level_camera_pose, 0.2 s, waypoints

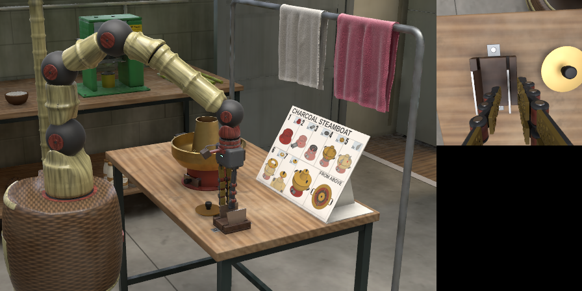R 35 763 1770, -1 100 1, -46 -1 89, 24. Base. Camera 1620, 0 31 95, 100 0 0
R509691693499600501454499589024 B500500500

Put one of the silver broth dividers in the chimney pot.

R509694692
